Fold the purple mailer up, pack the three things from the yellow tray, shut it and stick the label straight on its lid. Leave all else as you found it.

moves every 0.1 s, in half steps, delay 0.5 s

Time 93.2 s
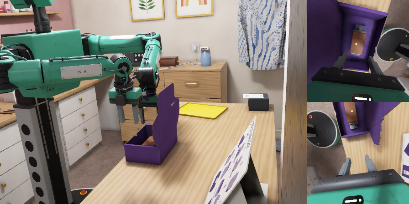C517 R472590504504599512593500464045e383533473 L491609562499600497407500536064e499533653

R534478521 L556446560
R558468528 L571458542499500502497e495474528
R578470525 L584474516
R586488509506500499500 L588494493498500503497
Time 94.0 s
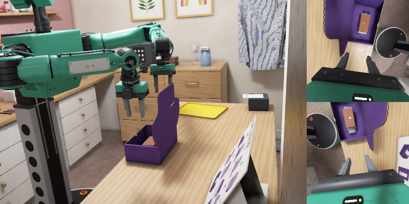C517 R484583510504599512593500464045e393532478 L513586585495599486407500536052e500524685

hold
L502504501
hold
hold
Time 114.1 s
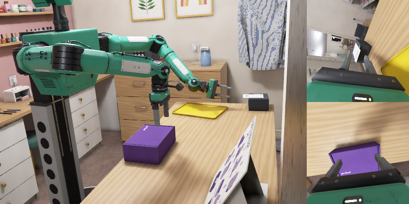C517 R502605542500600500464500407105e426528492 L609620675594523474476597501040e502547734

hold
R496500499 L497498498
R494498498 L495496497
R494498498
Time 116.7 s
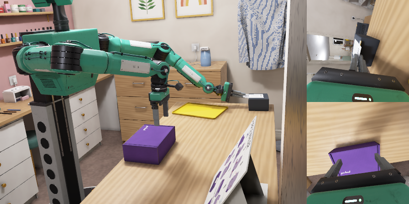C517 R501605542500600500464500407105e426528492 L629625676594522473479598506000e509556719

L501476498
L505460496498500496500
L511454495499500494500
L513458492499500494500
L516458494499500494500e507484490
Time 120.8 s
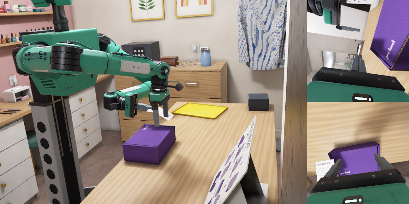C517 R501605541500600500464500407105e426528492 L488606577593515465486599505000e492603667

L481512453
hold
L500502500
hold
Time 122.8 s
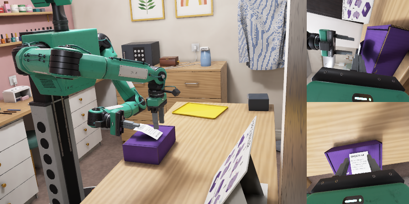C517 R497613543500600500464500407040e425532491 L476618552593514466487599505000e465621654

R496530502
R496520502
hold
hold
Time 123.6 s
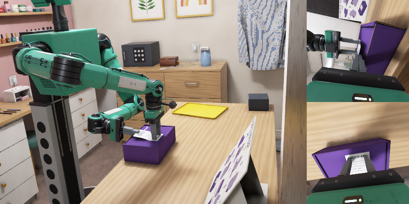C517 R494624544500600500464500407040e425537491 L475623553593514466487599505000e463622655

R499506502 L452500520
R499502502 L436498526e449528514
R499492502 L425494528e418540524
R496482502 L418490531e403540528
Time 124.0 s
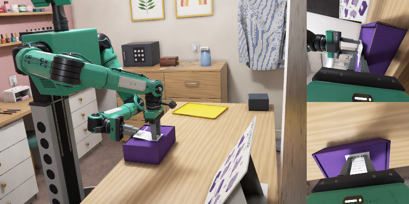C517 R494624544500600500464500407040e425537491 L474622553593514466487599505013e463622655

R476482510 L422482531e413528525
R456494518 L434480529e426520519
R465514515 L461488517e457510509
R488526506 L487496505498500499500e484504501
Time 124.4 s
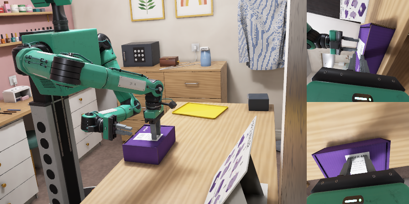C517 R494623544500600500464500407040e425537491 L460621558593515466486599505013e453628658

R501522503
R501508503
R499492502
R495480504
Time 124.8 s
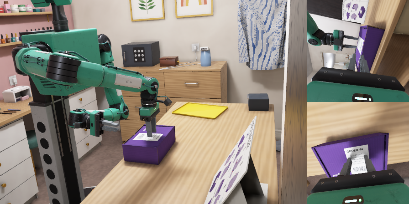C517 R488622546500600500464500407040e423536489 L449618563593515466486599505013e437632663

R475480512
R458494519e488488489
R465514515e495498497 L498502503
R485526507
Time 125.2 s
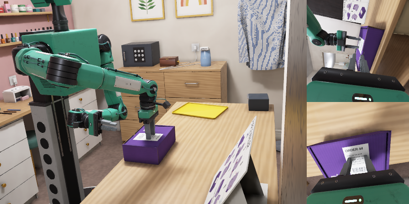C517 R488624546500600500464500407040e423537489 L449618562593514466487599505013e437632663

R498524503
R502508501
R501492503
R496478502
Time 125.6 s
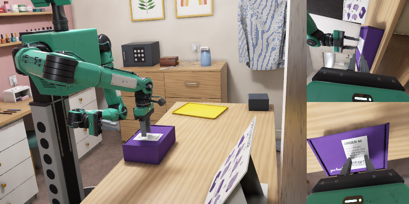C517 R482622549500600500464500407040e421535488 L449618563593514466487599505013e437632663

R475480512
R452494520
R461514517
R485528507
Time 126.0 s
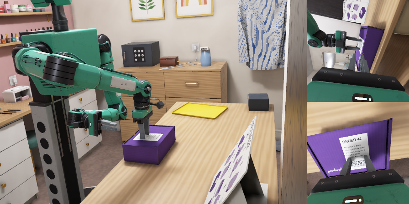C517 R482623549500600500464500407040e421536488 L449618563593514466487599505013e437632663

R499524502
R501508503
R501490503e503484499
R501472503500500500513 L498498503500500500522
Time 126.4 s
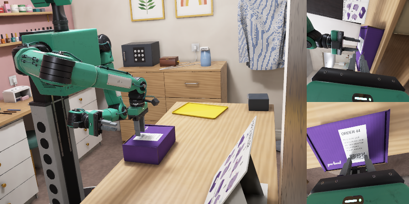C517 R475622551500600500464500407040e419536486 L449618563593514466487599505013e437632663

R503448502 L488488506
R506432499500500500525 L482476509500500500540e478502497
R507426497 L476470510500500500522e470504498
R508426498500500500514 L478470511498500499525e464504499
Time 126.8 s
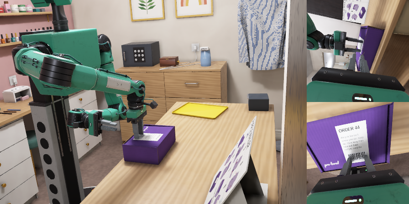C517 R475624551500600500464500407040e419536486 L449618562593514466487599505013e437632663

R510426500 L478470511e470504498
R509432501 L480470511e481500492
R504456501 L485482507
R502486501
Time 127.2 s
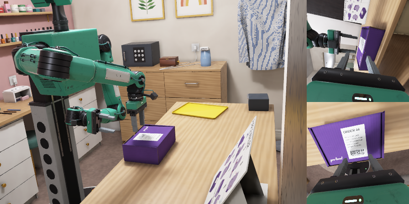C517 R476611551500600500464500407066e417529485 L446614564593515466486599505057e433633663

hold
hold
hold
hold
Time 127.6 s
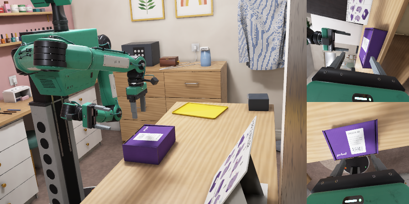C517 R478597550500600500464500407080e416522485 L442608565593514466487599505080e429633663

hold
R499502504
hold
R499500504
R499500504
hold
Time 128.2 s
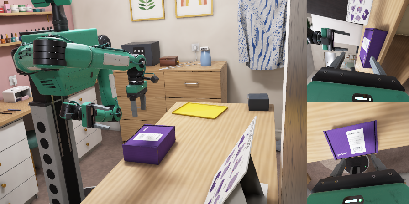C517 R478597550500600500464500407080e416522485 L442608565593514466487599505080e429633663

hold
hold
hold
hold
hold
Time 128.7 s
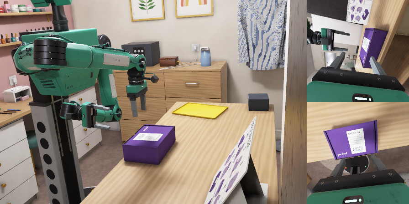C517 R478597551500600500464500407080e416522485 L442608565593514466487599505080e429633663

hold
hold
hold
hold
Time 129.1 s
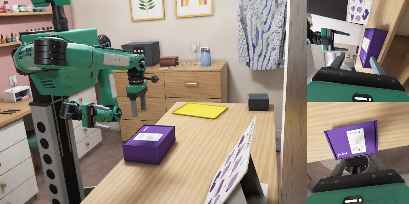C517 R478597551500600500464500407080e416522485 L442608565593514466487599505080e429633663

done
